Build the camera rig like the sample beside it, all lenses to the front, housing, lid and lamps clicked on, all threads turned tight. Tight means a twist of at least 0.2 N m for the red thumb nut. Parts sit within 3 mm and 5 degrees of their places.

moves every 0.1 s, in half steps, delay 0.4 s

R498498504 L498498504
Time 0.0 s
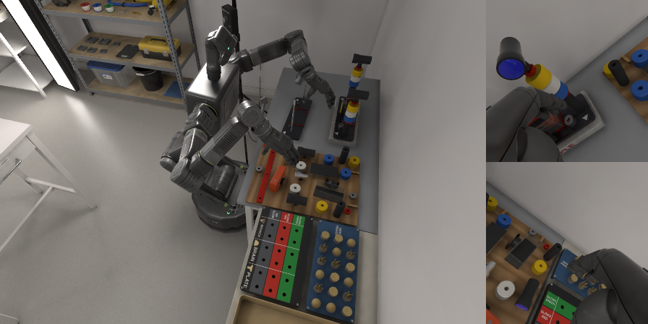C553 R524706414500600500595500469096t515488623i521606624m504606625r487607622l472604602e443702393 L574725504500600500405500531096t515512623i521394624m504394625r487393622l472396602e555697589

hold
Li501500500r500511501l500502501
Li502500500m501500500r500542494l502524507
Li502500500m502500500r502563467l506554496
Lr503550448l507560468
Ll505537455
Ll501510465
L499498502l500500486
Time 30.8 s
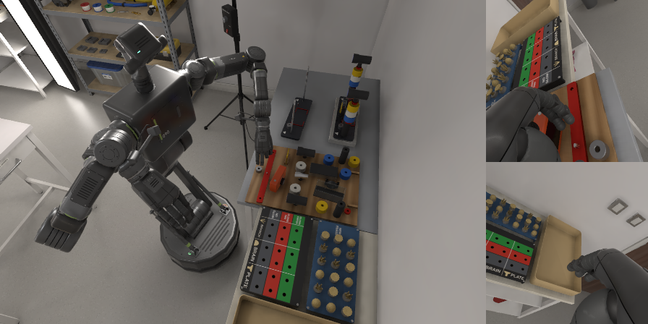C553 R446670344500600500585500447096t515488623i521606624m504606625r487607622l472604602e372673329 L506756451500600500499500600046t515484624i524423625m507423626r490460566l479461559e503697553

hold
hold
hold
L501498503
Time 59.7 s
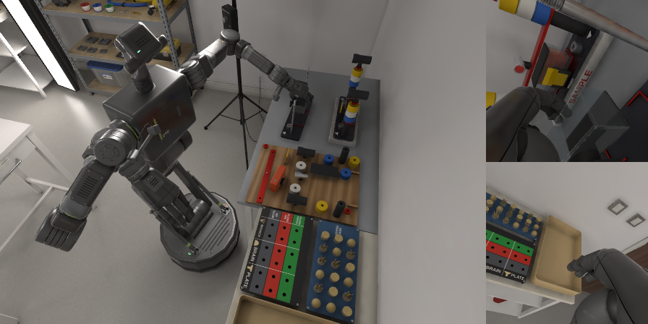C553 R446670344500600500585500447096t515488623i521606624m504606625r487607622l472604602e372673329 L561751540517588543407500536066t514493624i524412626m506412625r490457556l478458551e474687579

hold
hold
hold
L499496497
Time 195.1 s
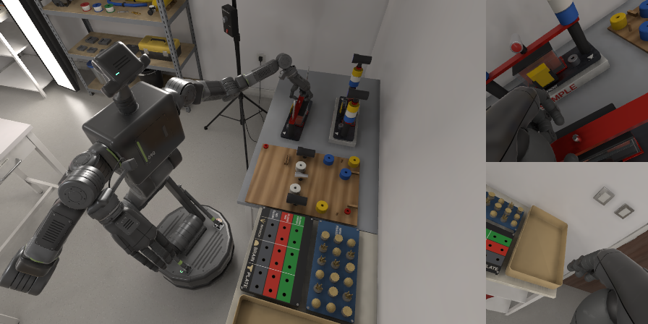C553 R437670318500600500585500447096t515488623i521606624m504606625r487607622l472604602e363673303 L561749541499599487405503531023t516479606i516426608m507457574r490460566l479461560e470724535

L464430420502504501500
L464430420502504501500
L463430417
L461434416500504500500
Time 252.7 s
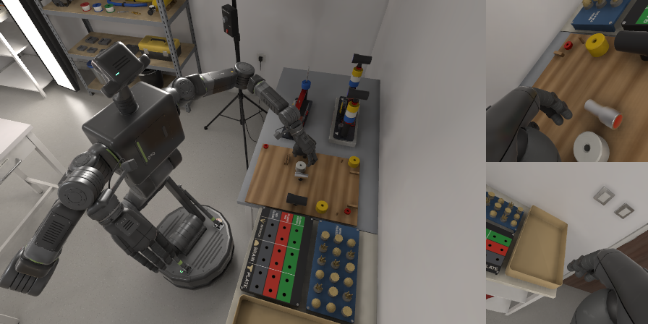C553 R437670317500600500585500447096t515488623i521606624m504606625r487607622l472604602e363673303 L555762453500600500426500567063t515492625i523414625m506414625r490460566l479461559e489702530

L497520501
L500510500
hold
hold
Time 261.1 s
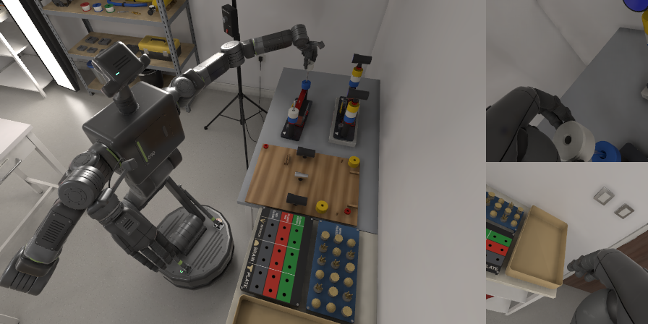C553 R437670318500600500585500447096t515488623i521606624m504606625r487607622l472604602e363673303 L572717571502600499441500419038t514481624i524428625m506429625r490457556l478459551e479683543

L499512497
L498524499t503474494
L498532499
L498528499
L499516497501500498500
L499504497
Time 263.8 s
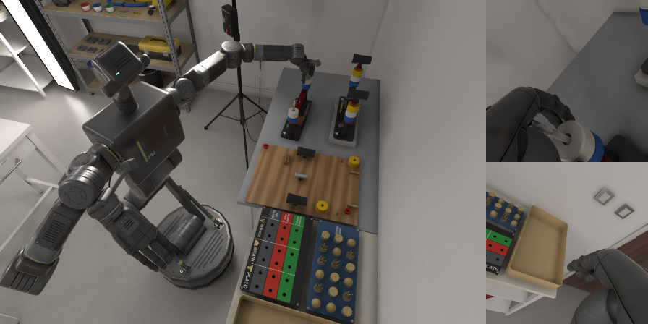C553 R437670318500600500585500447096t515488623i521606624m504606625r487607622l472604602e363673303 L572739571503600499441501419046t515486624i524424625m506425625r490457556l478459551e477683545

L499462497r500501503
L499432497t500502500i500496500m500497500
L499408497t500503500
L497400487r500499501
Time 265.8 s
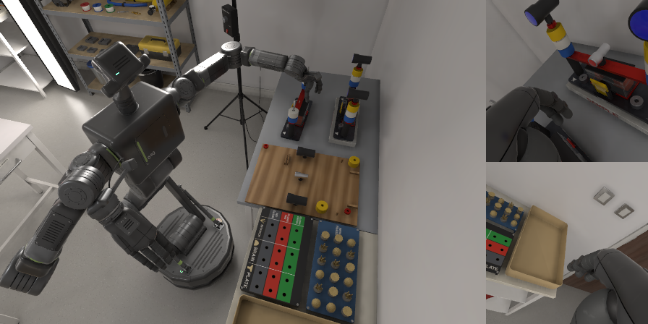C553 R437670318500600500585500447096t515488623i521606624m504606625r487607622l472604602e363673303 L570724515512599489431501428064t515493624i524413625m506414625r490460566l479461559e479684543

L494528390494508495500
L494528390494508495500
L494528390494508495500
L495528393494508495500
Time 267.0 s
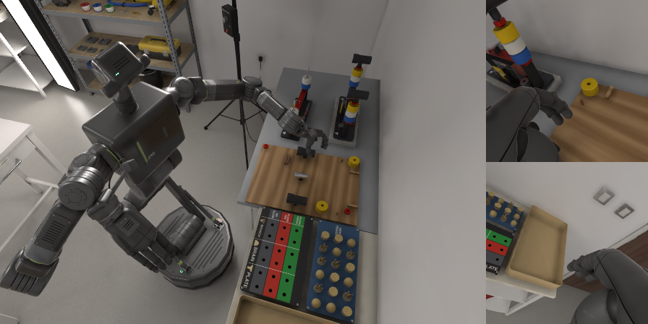C553 R437670317500600500585500447096t515488623i521606624m504606625r487607622l472604602e363673303 L567742446520594473419500441064t515493624i524413625m506414625r490460566l479461559e498709512

L498538405496508496500e503518426
L503542421496506496500
L506548447
L506540474
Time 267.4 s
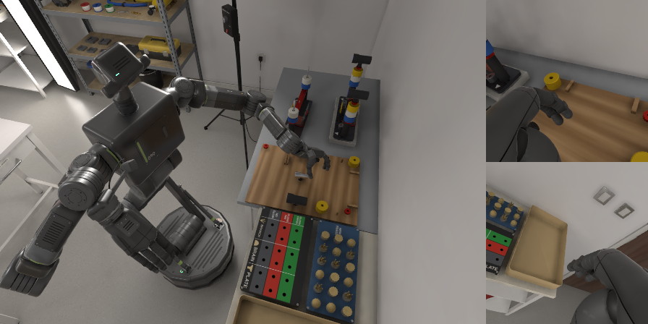C553 R437670317500600500585500447096t515488623i521606624m504606625r487607622l472604602e364673303 L566748422521592467416500446064t515493624i524413625m506414625r490460566l479461559e501716495

L504520493
hold
L500498504
hold
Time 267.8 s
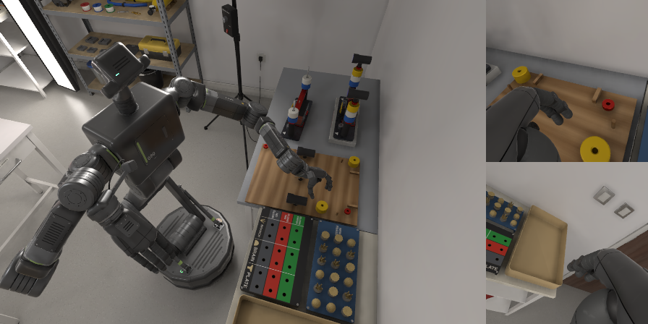C553 R437670317500600500585500447096t515488623i521606624m504606625r487607622l472604602e363673303 L567758405521591464414500450064t515493624i524413625m506414625r490460566l479461559e501720482

Le495508497
Le485526490
L497498501e477540484
Le472544480
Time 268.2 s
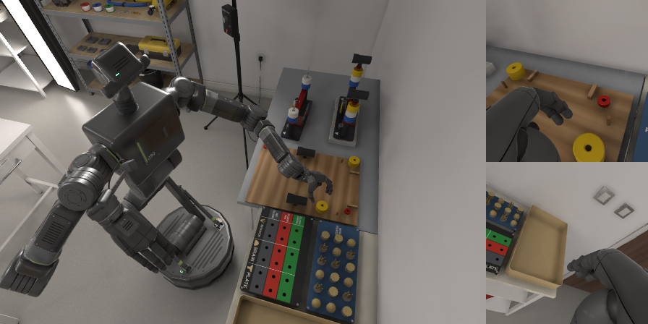C553 R437670317500600500585500447096t515488623i521606624m504606625r487607622l472604602e363673303 L568760404521591464414500450064t515493624i524413625m506414625r490460566l479461559e500721480

Le469544476
Le467542472
Le466540470
Le465536467
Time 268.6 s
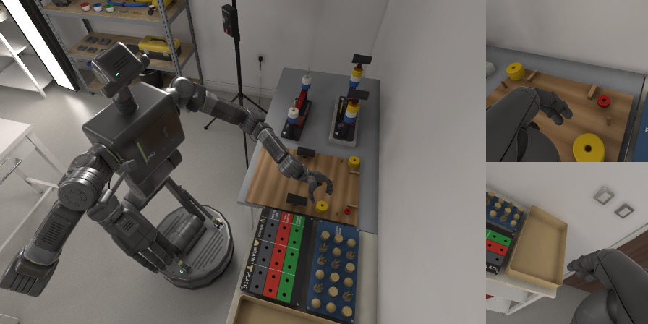C553 R437670317500600500585500447096t515488623i521606624m504606625r487607622l472604602e363673303 L568760404521591464414500450064t515493624i524413625m506414625r490460566l479461559e498725478

Le465534463
Le472524471
hold
L501498503
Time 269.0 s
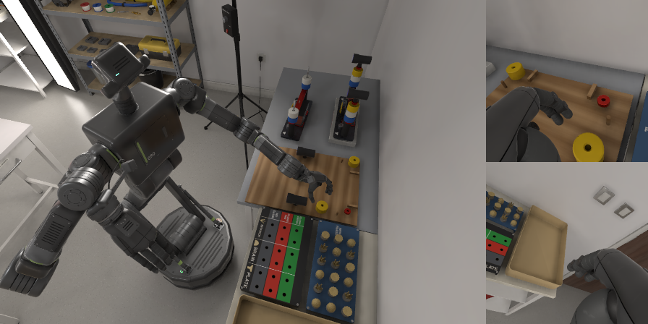C553 R437670317500600500585500447096t515488623i521606624m504606625r487607622l472604602e363673303 L568760404521591464414500450064t515493624i524413625m506414625r490460566l479461559e491734473

hold
hold
L502508501
L504522496
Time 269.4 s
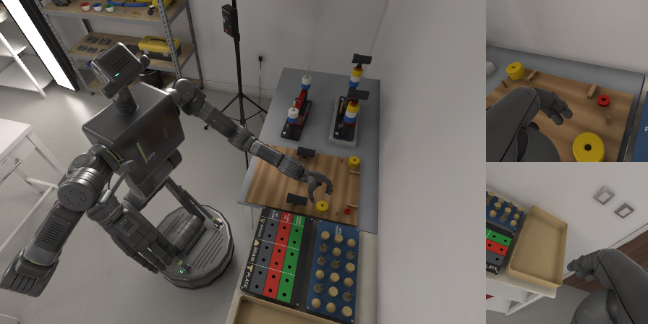C553 R437670317500600500585500447096t515488623i521606624m504606625r487607622l472604602e363673303 L568760404521591464414500450064t515493624i524413625m506414625r490460566l479461559e486739467

L506536492497502501500
L509540491
L509540491
L508536488
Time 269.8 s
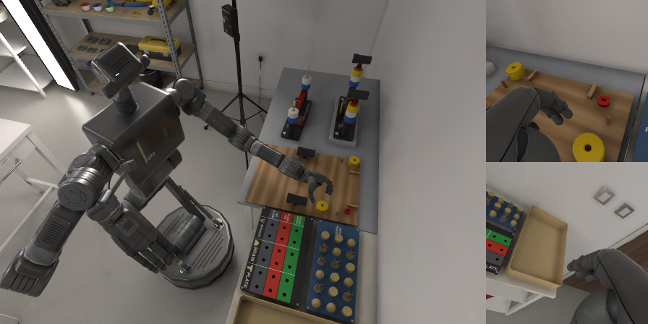C553 R437670317500600500585500447096t515488623i521606624m504606625r487607622l472604602e363673303 L568761404522591464414501450064t515493624i524413625m506414625r490460566l479461559e486739467

L505526489
L504518493
hold
L501502503
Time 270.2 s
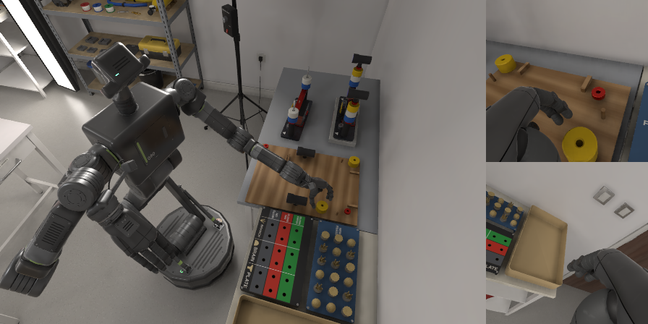C553 R437670317500600500585500447096t515488623i521606624m504606625r487607622l472604602e363673303 L570770401521590463413500450064t515493624i524413625m506414625r490460566l479461559e485739465

hold
hold
L499498502
hold
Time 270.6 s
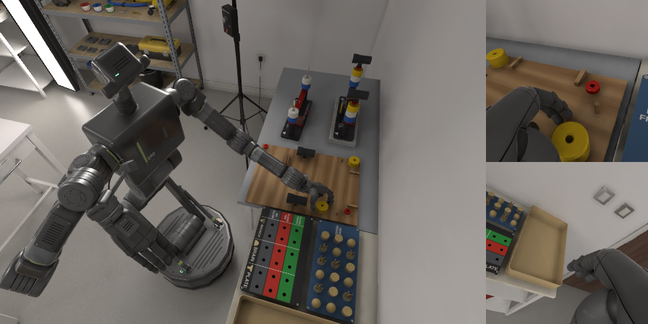C553 R437670317500600500585500447096t515488623i521606624m504606625r487607622l472604602e363673303 L571774399521591463413500450064t515493624i524413625m506414625r490460566l479461559e485739463

hold
L500498504
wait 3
Lt500495500i500505500m500505500
hold
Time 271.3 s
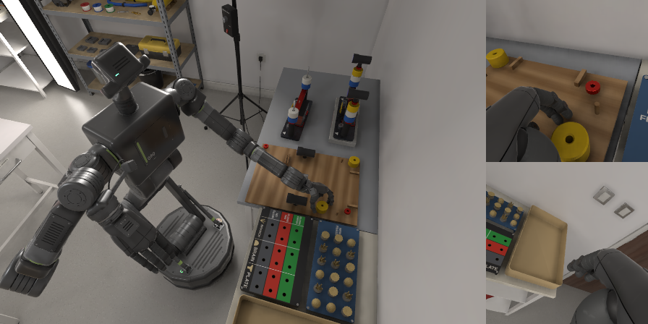C553 R437670317500600500585500447096t515488623i521606624m504606625r487607622l472604602e363673303 L571774400521590463413500450064t515493624i524413625m506414625r490460566l479461559e485739463

Lt500495500i500505500m500505500
Lt500496500i500505500m500505500
Lt500496500i500505500m500505500
Lt500496500i500505500m500505500
Lt500496500i500505500m500505500
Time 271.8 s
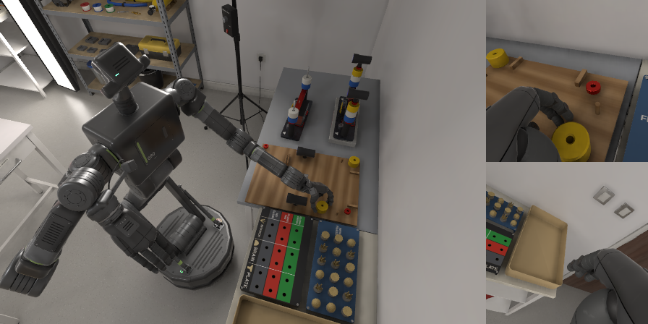C553 R437670317500600500585500447096t515488623i521606624m504606625r487607622l472604602e363673303 L571774400521590463413500450056t515489624i524418625m506418625r490460566l479461559e485739463

Lt500496500i500505500m500505500
Lt500496500i500505500m500505500
Lt500499500i500501500m500501500
Lt501489498i499504499m500504498r500500499l500500499
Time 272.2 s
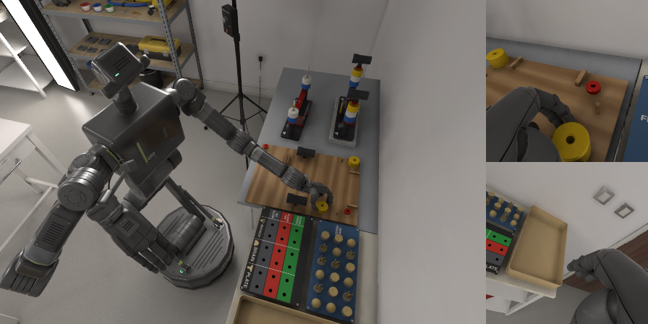C553 R437670317500600500585500447096t515488623i521606624m504606625r487607622l472604602e363673303 L571774400521590463413500450045t515484624i524424626m506424625r490460566l479461559e485739463

Lt501479496i499509498m500508497r500500497l500500497
Lt502473493i498513497m500512496l501500497
Lr500500497
Lt502474493i498514497m499514496r500500497l501499497
hold
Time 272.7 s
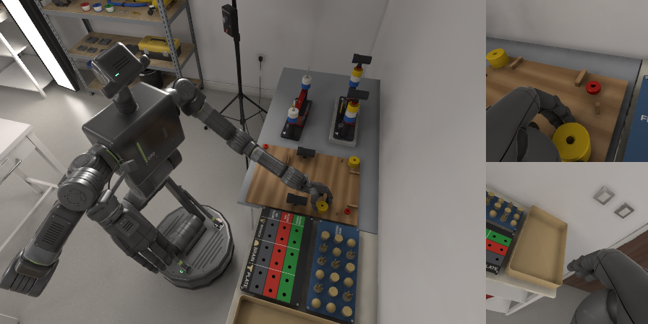C553 R437670317500600500585500447096t515488623i521606624m504606625r487607622l472604602e363673303 L571774400521590463413500450041t515483625i524427626m506427625r490460566l479461559e485739463

Lr500500497l500500498
Lm500513496r500500497l500500498
hold
hold
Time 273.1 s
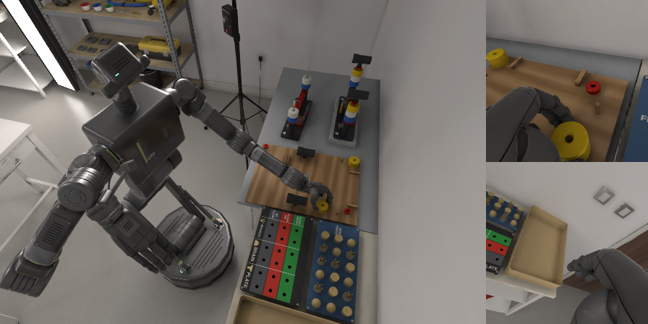C553 R437670317500600500585500447096t515488623i521606624m504606625r487607622l472604602e363673303 L571774400521590463413500450038t516480624i524427625m506427625r491460562l479461556e485739463

Lt501474493r499499498l500499499
hold
L498488504
L498466504r500498499l500499499
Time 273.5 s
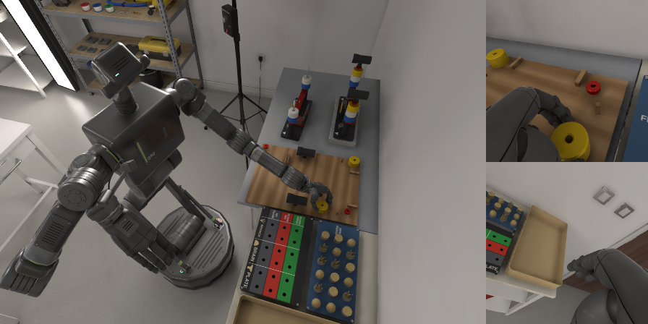C553 R437670317500600500585500447096t515488623i521606624m504606625r487607622l472604602e363673303 L571774400521590463413500450038t516481624i524427625m506428625r490460558l479460552e485739463

L497444519
L493432541500502500500
L487432567500504500500
L482438585500506500500e504504578
L481442598500506500500e501502588
L482444600499506502500e499500587
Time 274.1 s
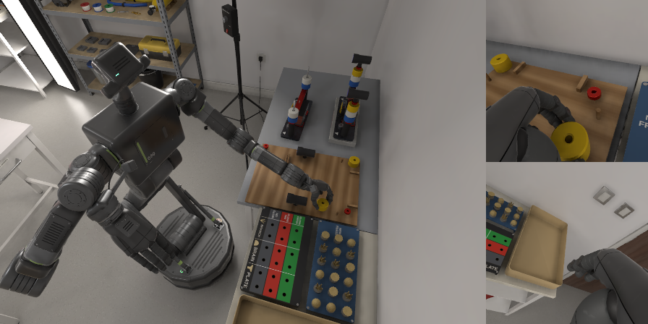C553 R437670317500600500585500447096t515488623i521606624m504606625r487607622l472604602e363673303 L571768401521590463413500450038t515481624i524427625m506428625r490458556l478459551e485739464

L482446600499506502500e497498583
L479446601t500474493r500499499e494492584
L479444601500504500500
L479444601500506500500
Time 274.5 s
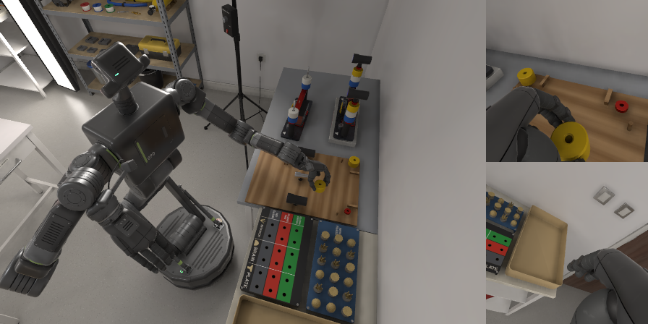C553 R437670317500600500585500447096t515488623i521606624m504606625r487607622l472604602e363673303 L567755417520590462412500453038t515481624i524428625m506428625r490458556l478458551e486740479

L479446601500506500500
L480446599500506500500
L480446599500506500500
L480444599499506502500
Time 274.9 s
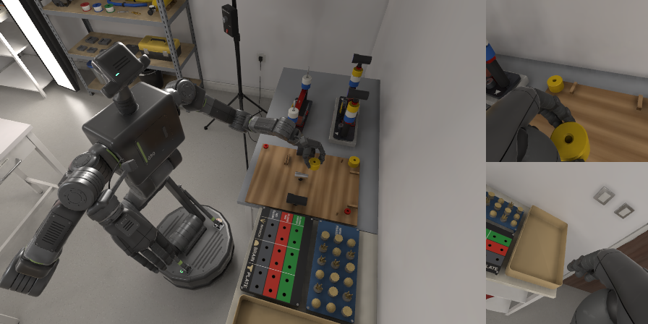C553 R437670317500600500585500447096t515488623i521606624m504606625r487607622l472604602e363673303 L563744437519590461410500456038t514481624i524428625m506428625r490457556l478458551e484739497

L480444599501506503500
L481446598502506501500
L481446598500506500500
L480444599
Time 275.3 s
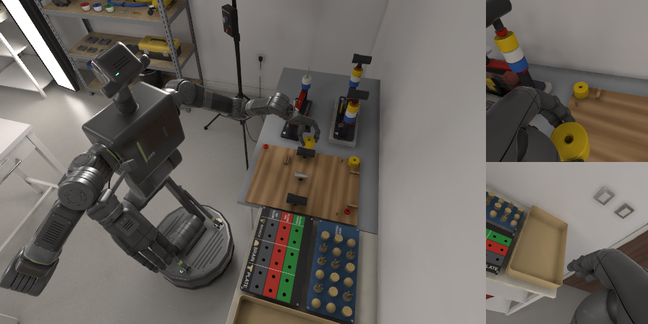C553 R437670317500600500585500447096t515488623i521606624m504606625r487607622l472604602e363673303 L559733458517590460408500460038t514481624i524428625m506428625r490457556l478458551e481734513

L480446599500504500500
L481446598502506501500
L482452591502506501500
L482462581500504500500
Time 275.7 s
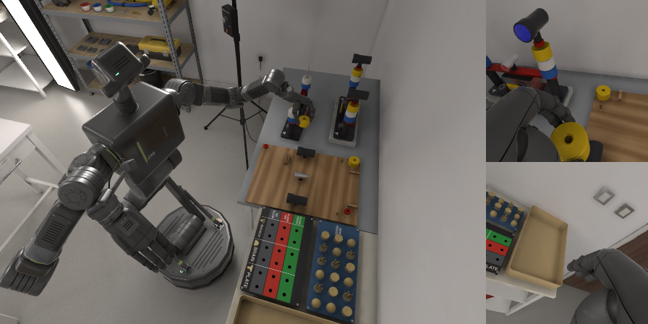C553 R437670317500600500585500447096t515488623i521606624m504606625r487607622l472604602e363673303 L555721479515590460407500464038t514481624i524428625m506428625r490457556l478458551e476729526

L488486561
L492510538502502501500
L496522518
hold
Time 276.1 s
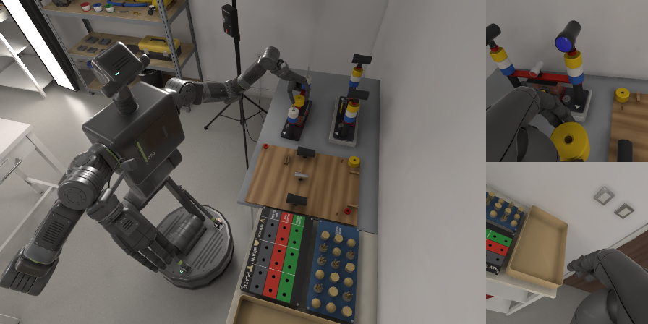C553 R437670317500600500585500447096t515488623i521606624m504606625r487607622l472604602e363673303 L551711500513590459405500468038t514481624i524428625m506428625r490457556l478458551e472725532

hold
hold
hold
hold
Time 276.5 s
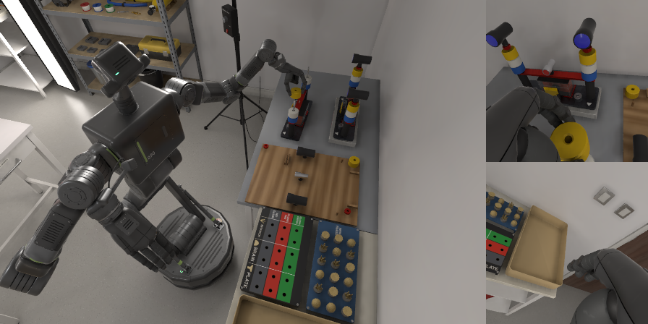C553 R437670318500600500585500447096t515488623i521606624m504606625r487607622l472604602e363673303 L549711509512590459405499470038t514481624i524428625m506428625r490457556l478458551e470727533

L500498496
hold
L500498496
hold
hold
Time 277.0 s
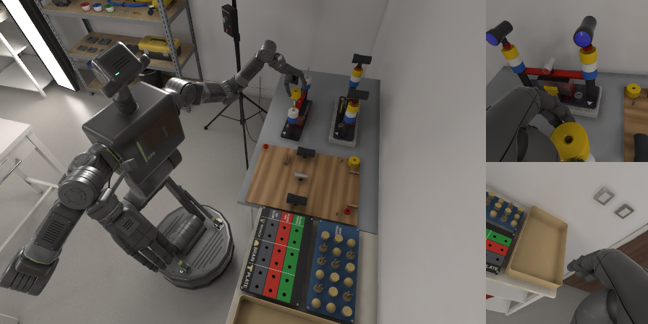C553 R437670317500600500585500447096t515488623i521606624m504606625r487607622l472604602e363673303 L549712509513590459405499469038t514481624i524428625m506428625r490457556l478458551e469727533

L499506493503500499500t502475494
L498514490
L498518490503500499500
L500516496
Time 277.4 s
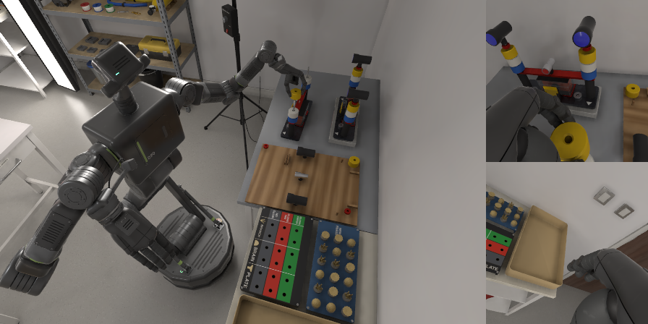C553 R437670317500600500585500447096t515488623i521606624m504606625r487607622l472604602e363673303 L549712509513591459405499469038t514481624i524428625m506428625r490457556l478458551e469727533

L499516497
L498516499
L500510500
hold
